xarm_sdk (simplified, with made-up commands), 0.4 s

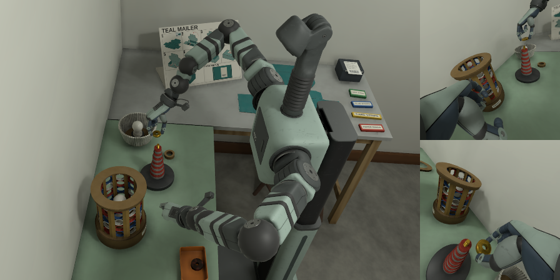R 441 -239 225, -6 28 -96, 98 22 0, 16, tips 13 19 105, 12 59 105, 6 38 53, -8 37 47. L 384 121 210, -21 -40 -89, -89 46 0, 31, tips 13 -10 91, 13 -70 91, 5 -36 62, -8 -34 55. Base. Camera 495 928 1368, -16 -69 -70, -99 11 11
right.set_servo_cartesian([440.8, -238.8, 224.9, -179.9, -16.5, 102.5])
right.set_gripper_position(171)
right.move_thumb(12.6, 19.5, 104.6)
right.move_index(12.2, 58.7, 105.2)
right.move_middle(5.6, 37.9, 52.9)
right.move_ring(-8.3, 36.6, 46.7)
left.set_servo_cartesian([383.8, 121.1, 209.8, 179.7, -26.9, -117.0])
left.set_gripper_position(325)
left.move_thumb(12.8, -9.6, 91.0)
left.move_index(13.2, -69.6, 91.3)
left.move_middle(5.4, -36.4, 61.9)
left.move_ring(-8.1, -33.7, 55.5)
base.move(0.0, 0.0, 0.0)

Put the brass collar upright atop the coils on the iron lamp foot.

right.set_servo_cartesian([440.7, -236.1, 221.2, -179.8, -16.6, 102.4])
right.set_gripper_position(13)
right.move_thumb(13.9, 31.4, 101.6)
right.move_index(14.6, 46.3, 102.4)
right.move_middle(5.6, 37.9, 52.8)
right.move_ring(-8.3, 36.7, 46.7)
left.set_servo_cartesian([383.7, 120.9, 209.9, 179.7, -26.9, -117.0])
left.set_gripper_position(326)
left.move_thumb(12.8, -8.7, 91.1)
left.move_index(13.2, -69.7, 91.2)
left.move_middle(5.4, -36.4, 62.0)
left.move_ring(-8.1, -33.9, 54.9)
